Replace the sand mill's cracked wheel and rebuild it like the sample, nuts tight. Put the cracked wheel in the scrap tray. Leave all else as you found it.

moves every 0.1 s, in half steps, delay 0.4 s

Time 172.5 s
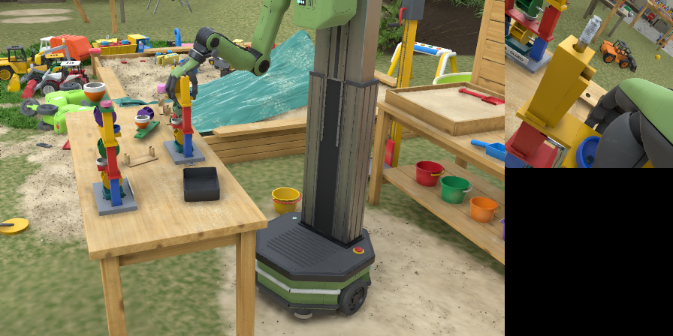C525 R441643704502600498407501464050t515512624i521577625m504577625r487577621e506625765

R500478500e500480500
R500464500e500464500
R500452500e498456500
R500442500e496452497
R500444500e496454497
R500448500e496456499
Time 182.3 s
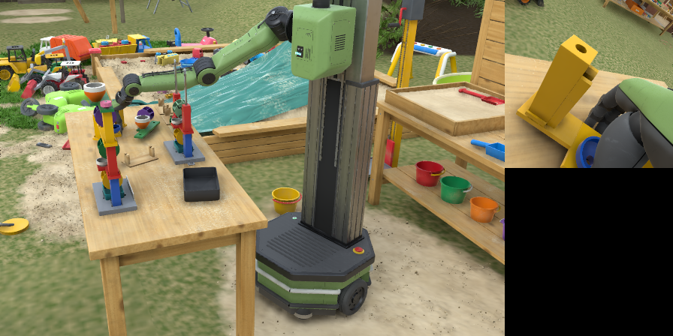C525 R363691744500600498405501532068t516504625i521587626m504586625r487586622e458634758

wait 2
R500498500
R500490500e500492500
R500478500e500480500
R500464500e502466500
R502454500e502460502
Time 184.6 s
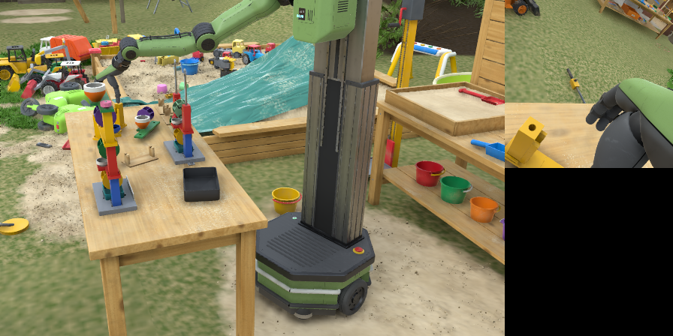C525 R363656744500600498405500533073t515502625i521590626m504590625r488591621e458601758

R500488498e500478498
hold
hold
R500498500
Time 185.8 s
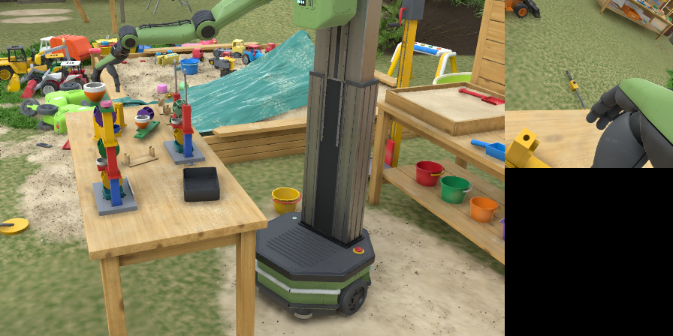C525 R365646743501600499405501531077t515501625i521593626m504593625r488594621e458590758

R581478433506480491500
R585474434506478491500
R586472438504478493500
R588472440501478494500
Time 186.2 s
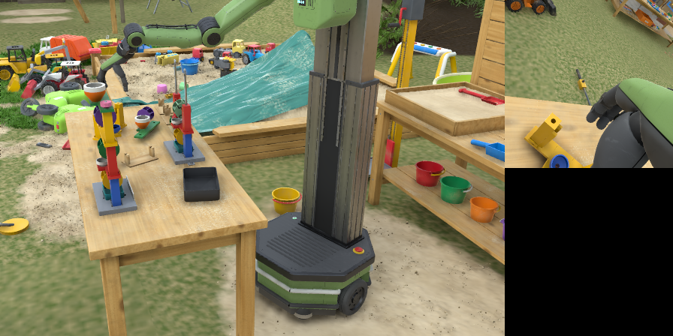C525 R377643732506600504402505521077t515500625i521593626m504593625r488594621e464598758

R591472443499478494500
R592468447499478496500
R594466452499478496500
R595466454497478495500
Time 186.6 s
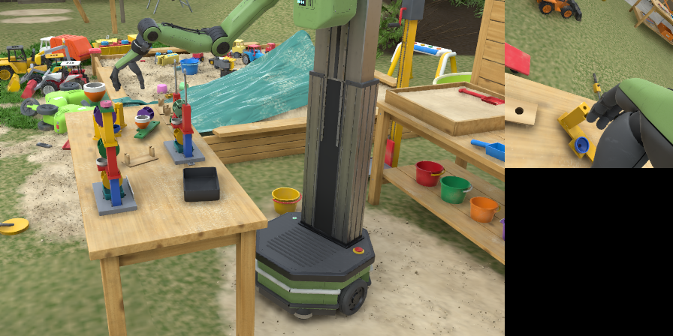C525 R395637719510599508401509505077t515500625i521593626m504593625r488594621e472606757

R596464458496476497500
R597462465494476499500
R594454470494474501500
R589448475493474503500
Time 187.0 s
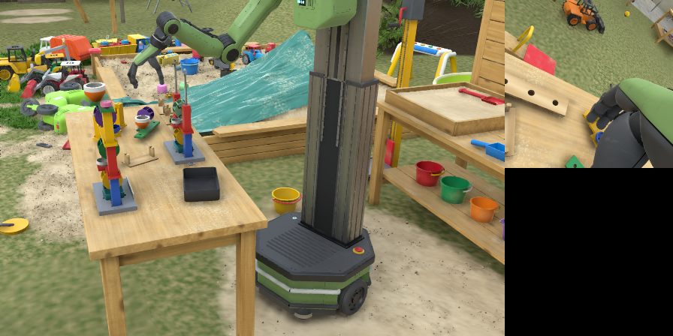C525 R414630710510599509401511490077t515500625i521593626m504593625r488594621e480612755

R567460483495478503500
R539482490500484502500
R516512493
R503538496500498498500
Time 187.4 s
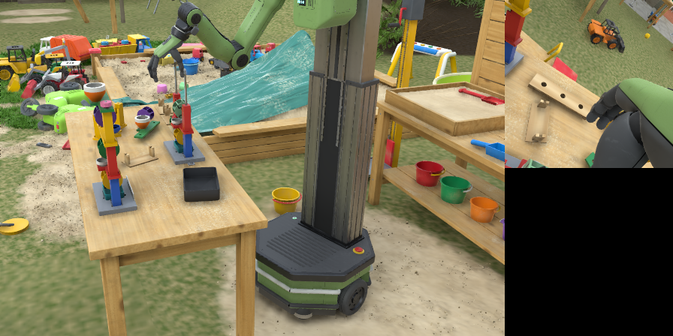C525 R433621704508599507405509471077t515500625i521593626m504593625r488594621e488617752

R500552498498500498500
R500554498
R500554500498500500500
R500556500
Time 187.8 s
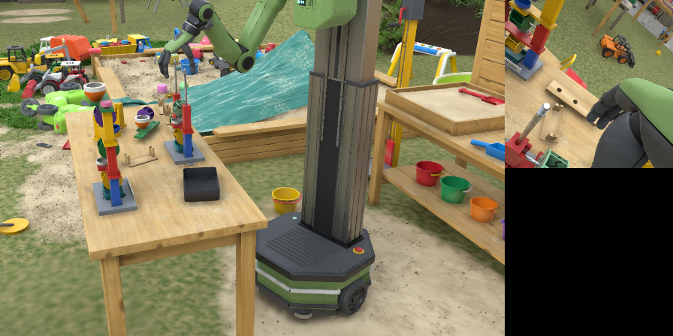C525 R438622703507600507407509465077t515500625i521593626m504593625r488594621e492620752

R500552500498500500500
R500544500
R500530500498500500500
hold
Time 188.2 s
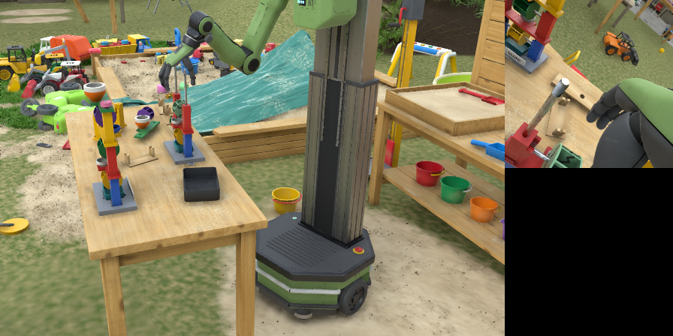C525 R438634703507600506407509464077t515500625i521593626m504593625r488594621e498622757

hold
hold
R500514500
R502530500498500500500
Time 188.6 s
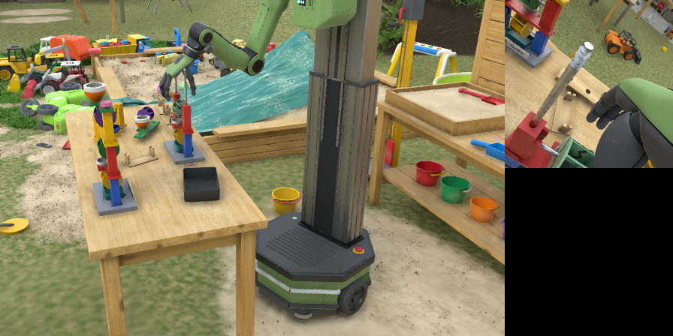C525 R438640703508600505407509464077t515500625i521593626m504593625r488594621e501624759

R502544502
R500550502498500500500
R500546500
R500536500498500500500
R500518500
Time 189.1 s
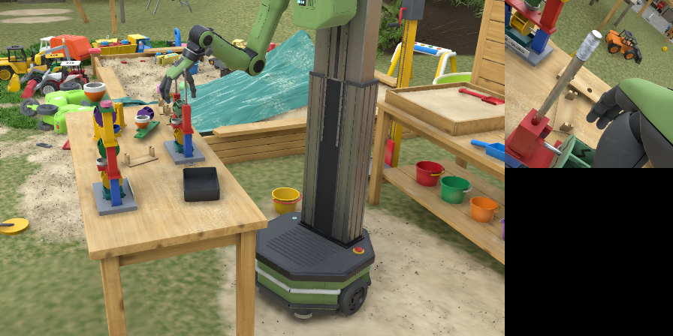C525 R438644703508600504407509464077t515500625i521593626m504593625r488594621e503624760

R500506500
hold
hold
Rt500507500i500492500m500492500r500491500
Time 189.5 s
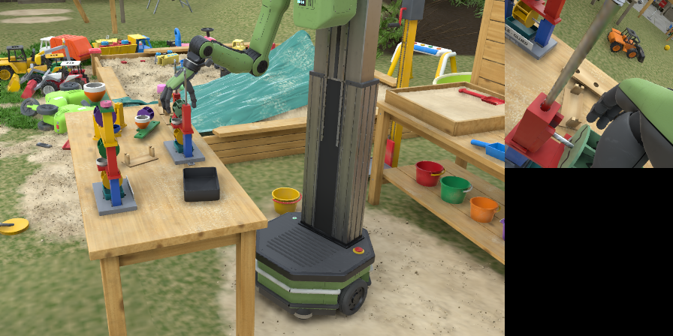C525 R438653703508600503407509464077t515500625i521593626m504593625r488594621e505625762

Rt500511500i500489500m500488500r500487500
Rt500511500i500489500m500488500r500488500
Rt500510500i500489500m500488500r500488500
Rt500510500i500488500m500488500r500488500
Rt500509500i500488500m500488500r500488500
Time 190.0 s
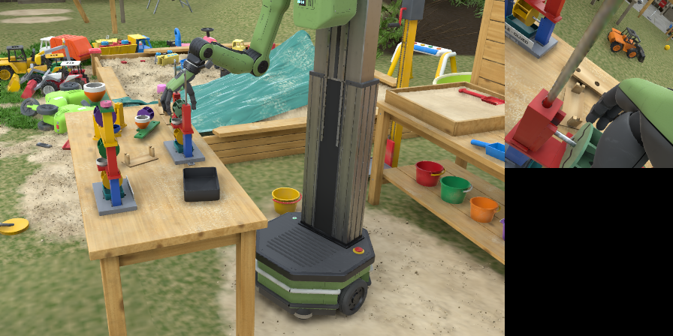C525 R438653703508600503407509464065t515506625i521586626m504586625r488586621e505625762

Rt500502500i500499500m500501500r500499500
Rt500509499i500498499m500503500r500497499
Rt501516498i500495498m500502499r500496499
Rt500516497i500493498r500497499
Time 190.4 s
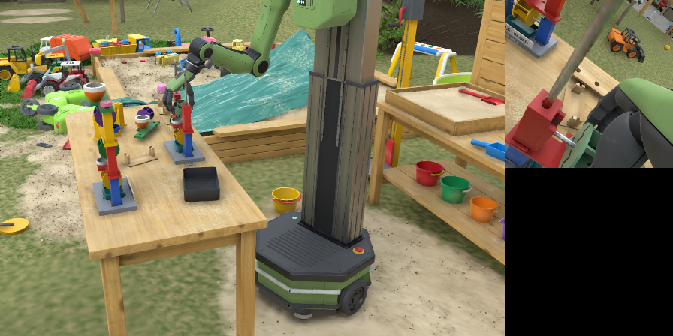C525 R438653703508600503407509464044t515513625i521574626m504571625r488576622e505625762

Rt500519497i500489498m500494499
Rt500517497
hold
Ri500489498
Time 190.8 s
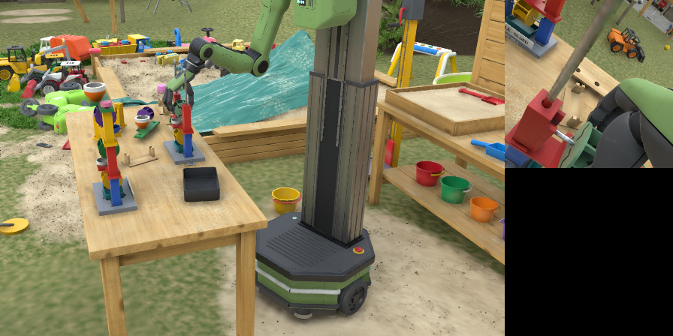C525 R438653703508600503407509464041t516517624i520573625m504573625r488578622e505625762

hold
R500496500
R500486500e500486500
R500472500e500470500
R500456498e500458500
R502446500e498456498
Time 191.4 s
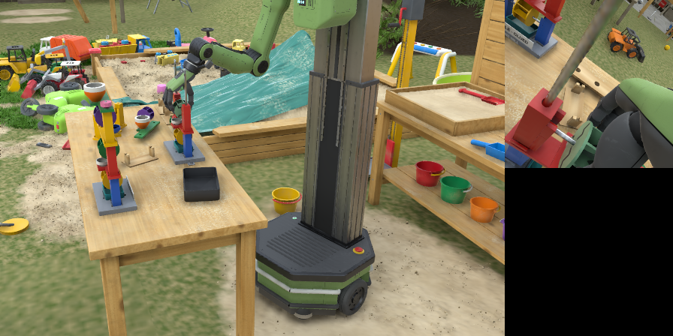C525 R438653703508600503407509464038t516518624i520572625m504569625r488579622e505625762

R500446500e496456497
R500454500e498456500
R500456500e500456500
R500458500e500456500
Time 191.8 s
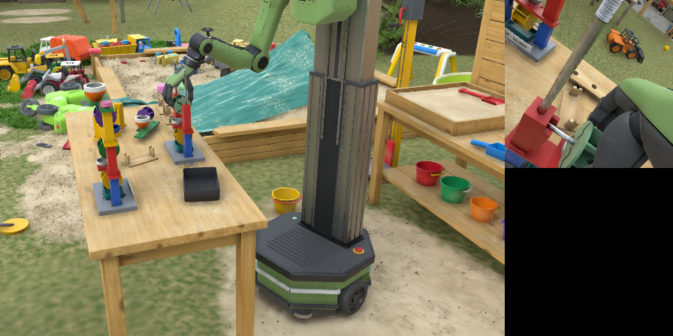C525 R438646703508600503407508464038t516518624i520572625m504569625r488579622e505618762

R500456500e500456500
R500456500e500456500
R500456500e500456500
R500458500e500456500
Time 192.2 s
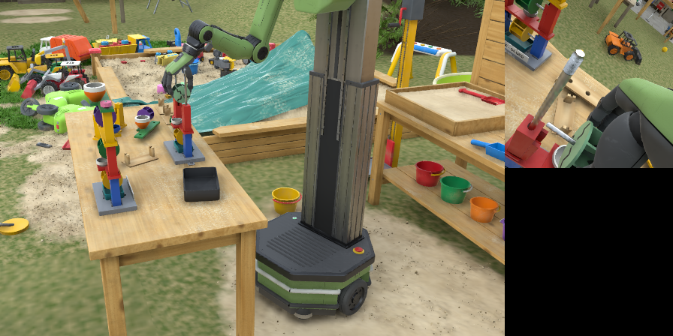C525 R438636703508600503407508464038t516518624i520572625m504569625r488579622e505608762

R500464500e504456503
R502476500e504464503
hold
hold
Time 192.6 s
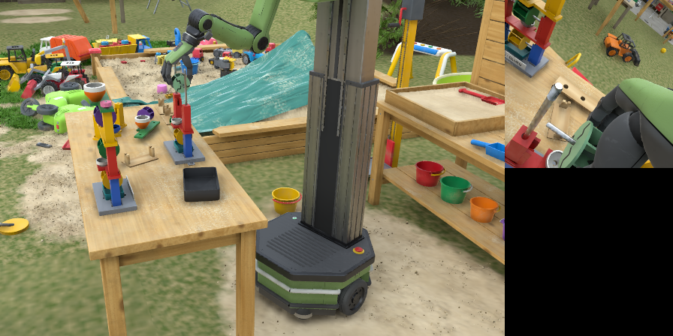C525 R438627703508600503407508464038t516518624i520572625m504569625r488579622e505599761

hold
hold
hold
R500482500
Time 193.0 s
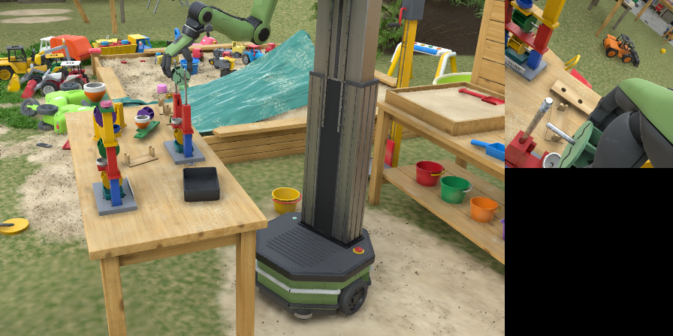C525 R438623703508600503407509464038t516518624i520572625m504569625r488579622e505595762

R500470500
R496468499502502498500
R493480496503506495500
R484504489502508490500
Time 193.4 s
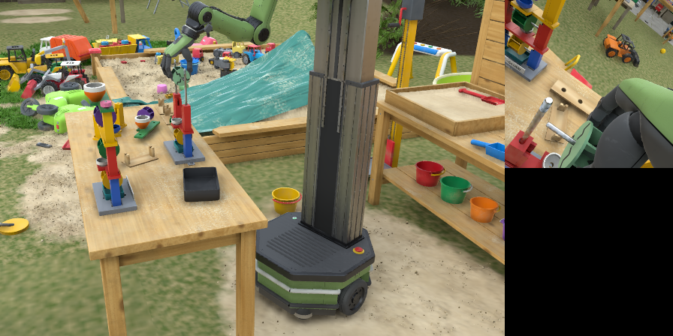C525 R438623703508600503407509464038t516518624i520572625m504569625r488579622e505595762

R474528478502510488500
R461544463500510488500
R451548449500506488500
R456548436498498489500
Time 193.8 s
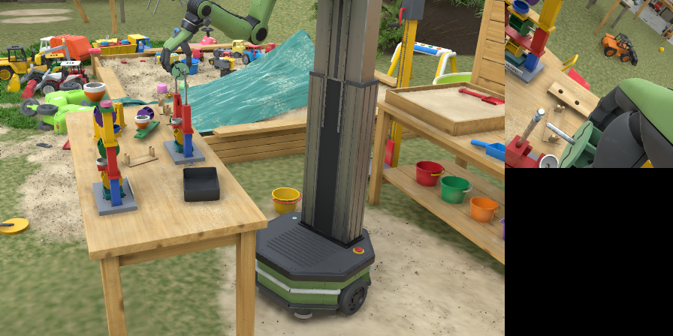C525 R437618703510599504406511467038t516518624i520572625m504569625r488579622e501593758

R464544427497492493500t499516497m500498499
R477544424496486497500
R488546420494480499500
R503552417493476503500
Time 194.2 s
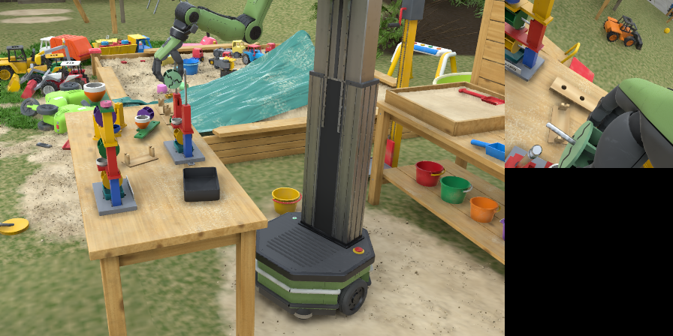C525 R429627694520598504406520472038t516518624i520572625m504569625r488579622e494590747

R513554415493472505500
R525556415493470507500
R535556419492472509500
R543554427490472508500
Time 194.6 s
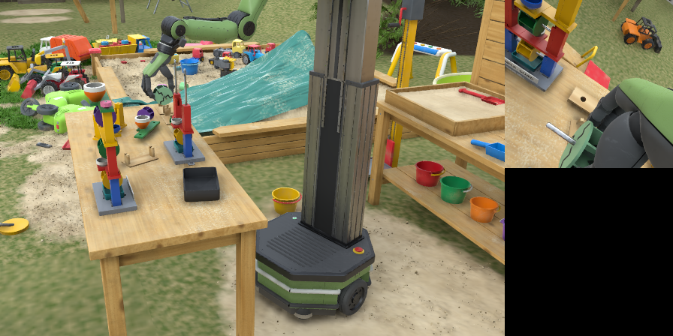C525 R425636678522597504411522461037t516518624i520572625m504569624r488579622e491584734

R548550432492474509500
R556548434492474511500
R563546433492472511500
R573542433492470511500
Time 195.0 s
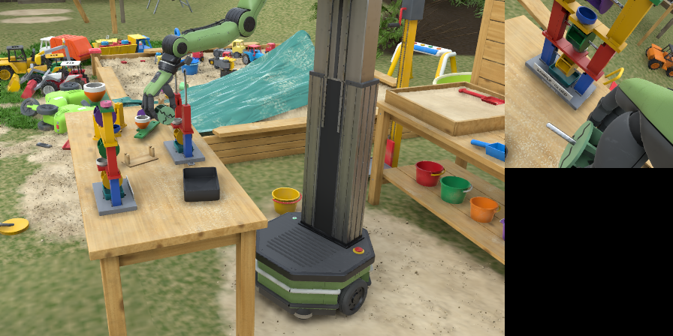C525 R429647663519598503418517445037t516518624i520572625m504569624r488579622e491581726

R577534434493470513500
R575528442493470513500
R567520452496474511500
R554512464496480509500
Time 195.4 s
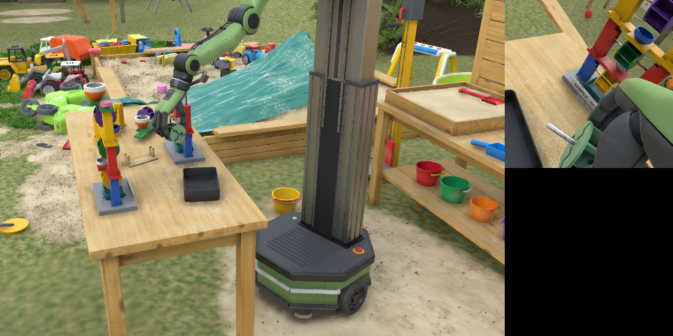C525 R442658647511599500432508427037t516518624i520572625m504569624r488579622e495577715

R540508475496486507500
R523504488499492504500
hold
hold
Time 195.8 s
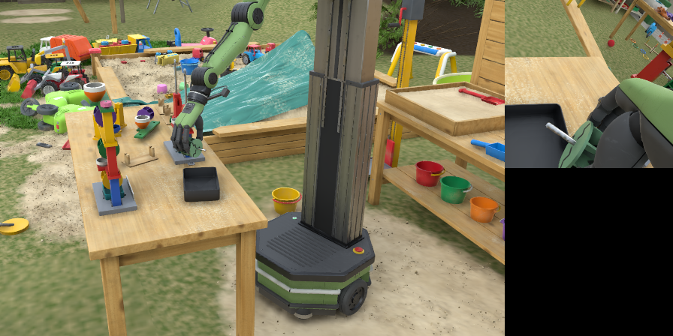C525 R456664636503600498448499415037t516518624i520572625m504569624r488579622e498572708

hold
R500502500
R500508500e495502495
R498522498e498522500
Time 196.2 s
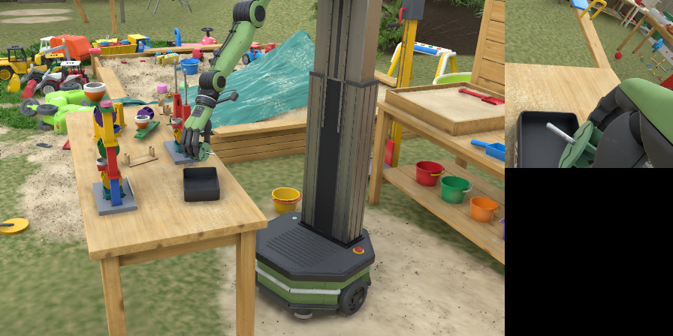C525 R460664634500600497452497412037t516518624i520572625m504569624r488579622e498572707

R500542500e496536497
R500552500e493538494
R498558498e498546500
R498556498e502548502
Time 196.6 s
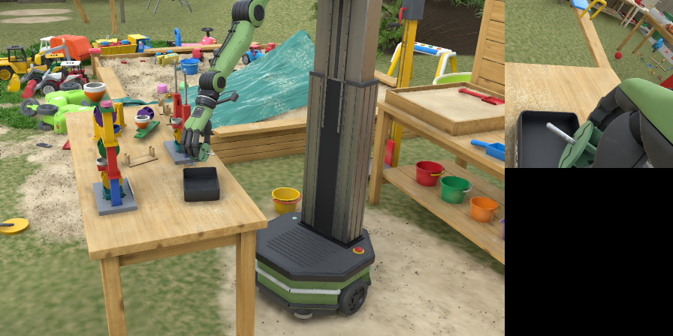C525 R460667634500600497452497412037t516518624i520572625m504569624r488579622e498573706

R498552498e502548502
R497550495e500546500
R497546495e500544500
R497534495e505550503
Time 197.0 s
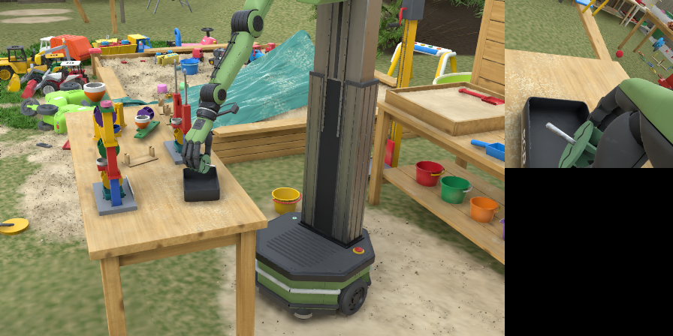C525 R460676634500600496452497412037t516518624i520572625m504569624r488579622e497579706

R499518496e505530503
Re504510503
hold
hold
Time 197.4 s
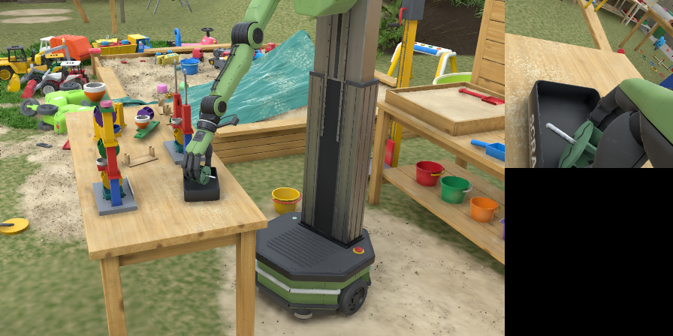C525 R460686634500600497452497412037t516518624i520572625m504569624r488579622e497592706

hold
Rt500512498i500493499r500496499
Rt500504500i500498500m500499500r500499500
Rt500499500i500501500m500501500r500501500
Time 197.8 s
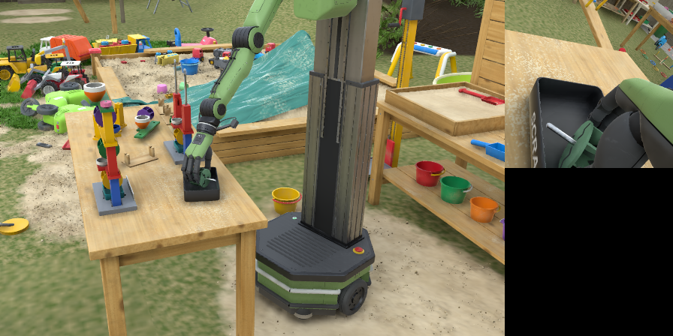C525 R460687634500600497452497412037t516518624i520572625m504569624r488579622e498593706

Rt500498500i500502500m500502500r500502500
Rt500497500i500503500m500504500r500503500
Rt500496500i500504500m500505500r500504500
Rt500490500i500511500m500513501r500509500
Rt499492500m500512501r500505500
Rt499497500i501506500r500501500
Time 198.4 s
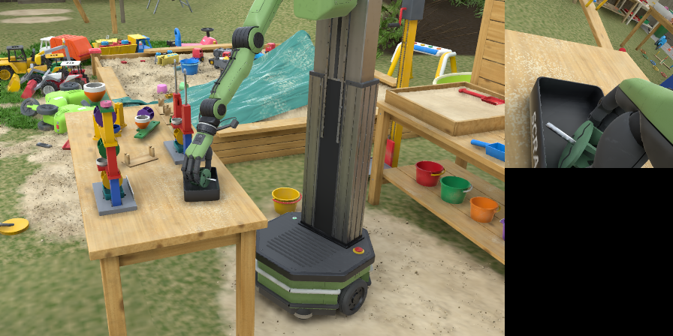C525 R460687634500600497452497412042t516515624i520574625m504570624r488581622e498593706

Rm500504500
hold
hold
R500496500e500496500
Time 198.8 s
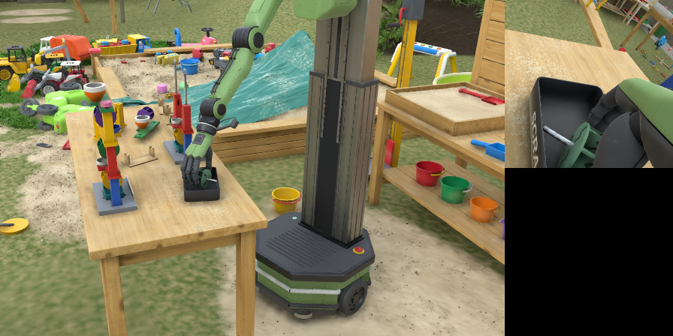C525 R460687634500600497452497412062t515507624i520585625m504583625r487588622e498593706

R500482500e500484500
R500466500e504470503
R502452502e521482517
R502444502e530490524
R502446502e519478516
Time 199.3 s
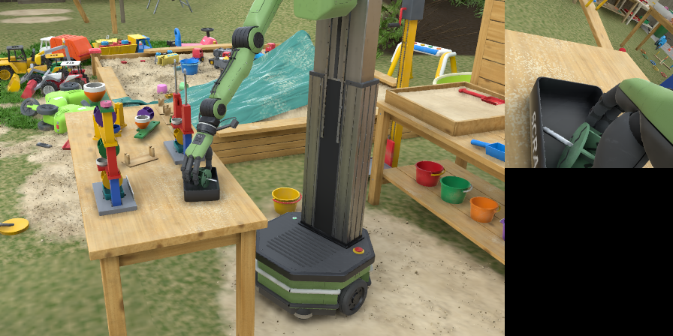C525 R460687634500600497452498412062t515508624i521585625m504586625r488586622e498592706

R500452500e505460503
R502458500e500456500
R500462498e491446494
R502472500e468422475
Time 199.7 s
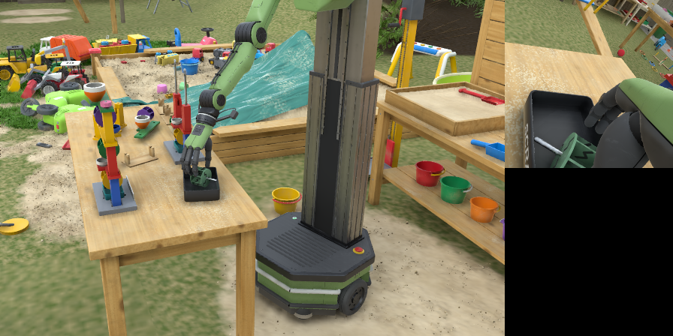C525 R460676634500600497452497412062t515508624i521585625m504586625r488586622e501588710

R500488500e472444478
Re489480492
hold
hold
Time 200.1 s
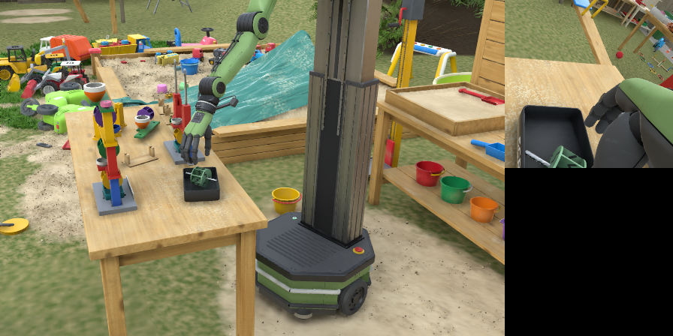C525 R460668634500600497452497412062t515508624i521585625m504586625r488586622e501580709

hold
R493492503503502496500t500495500i500506500m500505500r500505500
R484484509507502493500t500492500i500508500m500508500r500507500
R473468521512504490500
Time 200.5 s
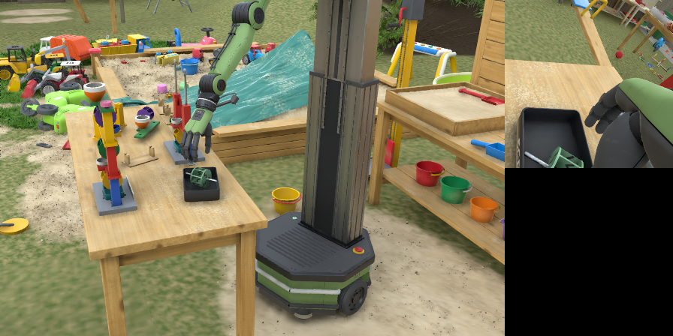C525 R460667634500600497452498412062t515508624i521585625m504586625r488586622e498573706

R469456532515504487500
R468442545515508487500
R471434551515508489500r500501500
R476430558512510490500
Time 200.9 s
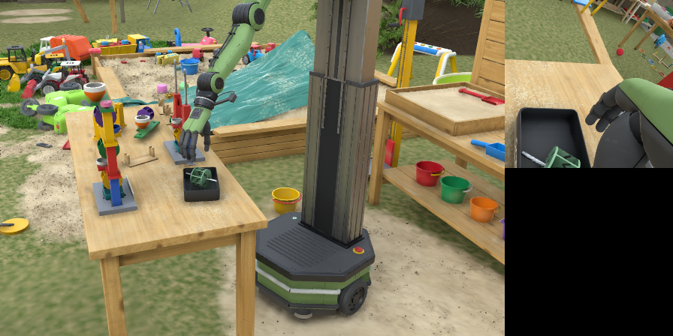C525 R458665635503600500451502413074t515502624i521591625m503592625r487592622e499577709

R477424565507514493500
R479424573505518497500
R482424578502522498500
R484428580500524500500
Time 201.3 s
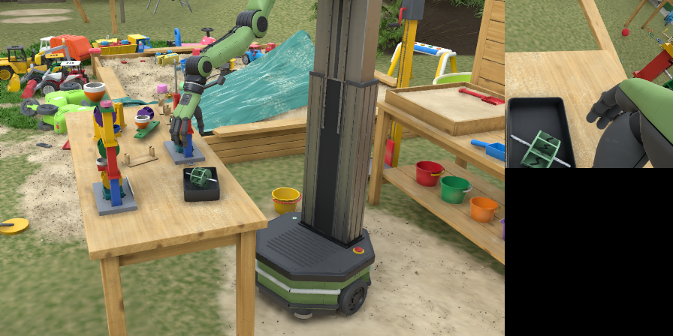C525 R452653645512599510447515416078t515500624i521593625m503593625r487594622e502583717

R485434583497526504500
R485442585497528505500
R485450583497528505500
R483460582497528505500
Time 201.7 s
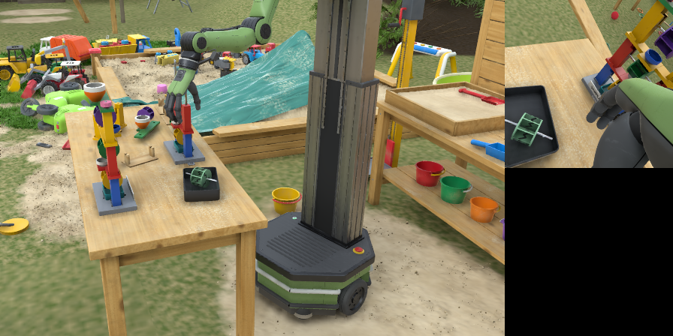C525 R448637660516598510437518425078t515500624i521593625m503593625r487594622e506591728

R483468582498528508500
R482474588498530508500
R480478596498532508500
R477486602500534510500
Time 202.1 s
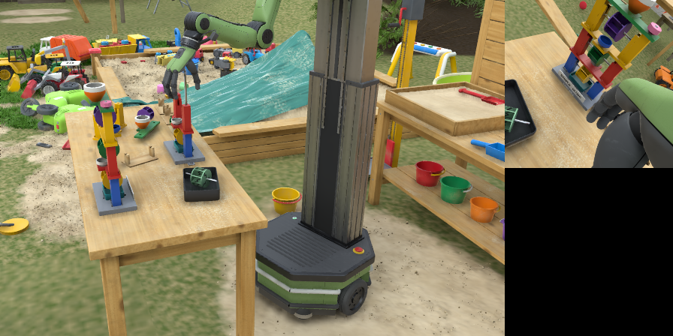C525 R446625677514599505423514438078t515500624i521593625m503593625r487594622e507595741

R475494605500534510500
R473504603500532510500
R474512597502528511500
R477522591502524511500
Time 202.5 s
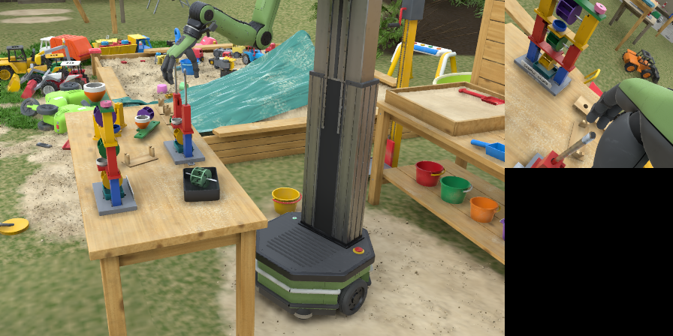C525 R442620695508600501410508457078t515500624i521593625m503593625r487594622e506598758

R480526588502520511500
R481534584502514511500
R479542583502508511500
R479552582502502511500
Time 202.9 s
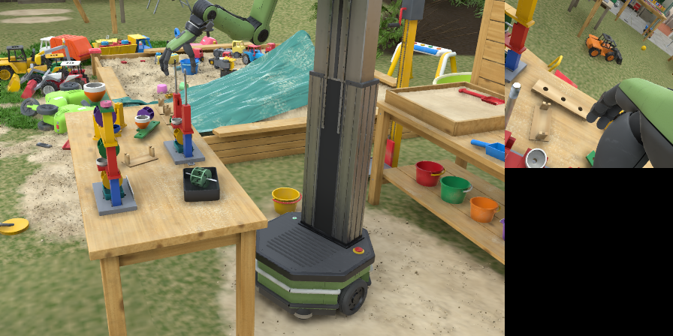C525 R436622716501600500403501477078t515500624i521593625m503593625r487594622e505595779

R479560582502496511500
R482568580500488510500
R486574579498482510500
R490572571496478509500
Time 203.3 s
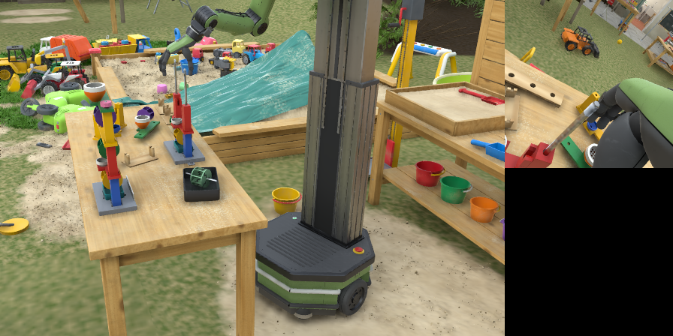C525 R432629733493600501401493486078t515500624i521593625m503593625r487594622e505588797

R493564564496478509500
R496552550494482507500
R498538538495486505500
R500524522497492504500
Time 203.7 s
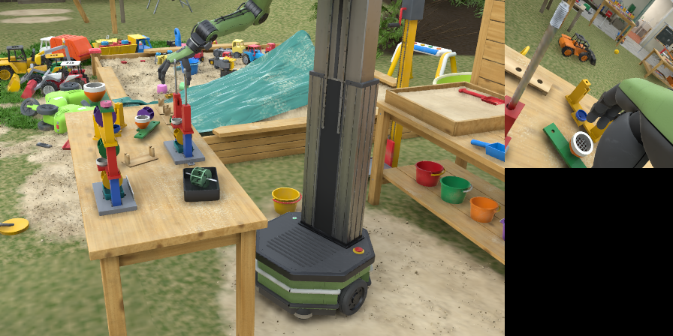C525 R428644750486599499404487477078t515500624i521593625m503593625r487594622e507581811

R498510510500496502500
hold
hold
R500498498
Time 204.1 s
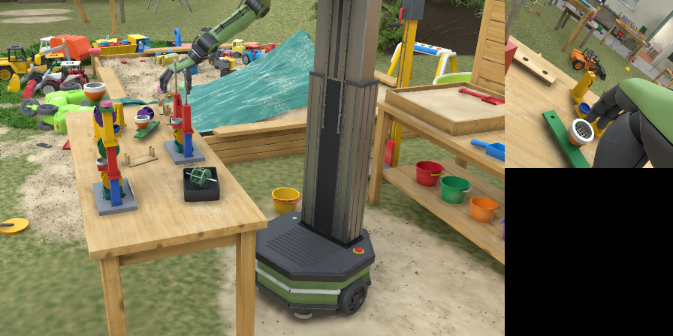C525 R428654760483598494408482466078t515500624i521593625m503593625r487594622e508578814

hold
R500500500
R500510500e500510500
R500526498e500526500
R500544498e500542498
R500554500e503550495
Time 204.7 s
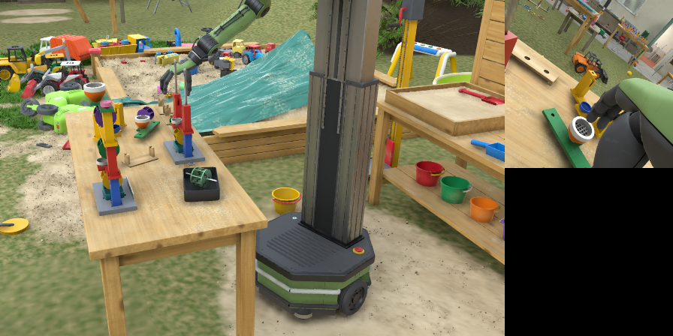C525 R427655760482598494408481465078t515500624i521593625m503593625r487594622e508578814

R500554500e503550495
R500546500e500546498
R500542500e500542502
R500538500e499540504
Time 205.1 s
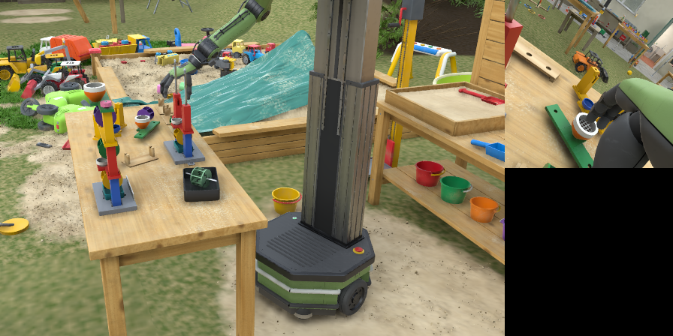C525 R427661760482598494408481465078t515500624i521593625m503593625r487594622e508586814

R500526500e496530509
hold
hold
hold
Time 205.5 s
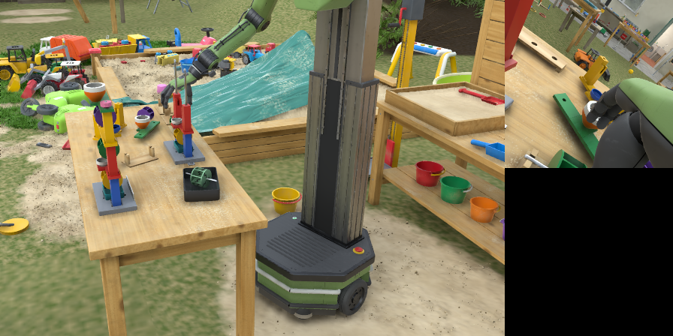C525 R427671760482598494408481465078t515500624i521593625m503593625r487594622e508595813

hold
hold
R500516500498498502500
R498532500495496503500
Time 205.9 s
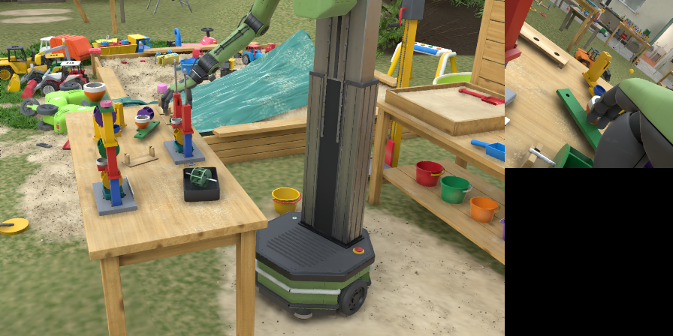C525 R427673760482598494408481465078t515500624i521593625m503593625r487594622e508597815

R498546500
R498550500
R500546500
R500536500
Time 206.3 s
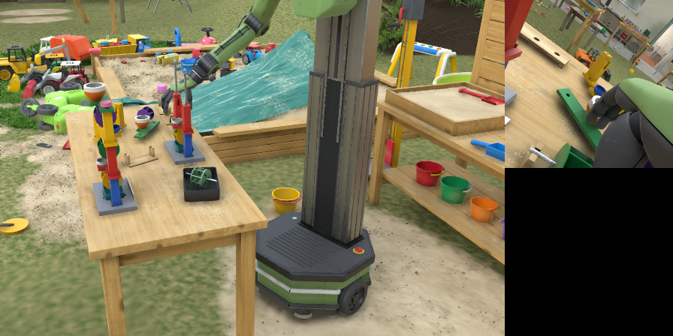C525 R427675760482598493409480464078t515500624i521593625m503593625r487594622e509598813

R500520500
hold
hold
hold
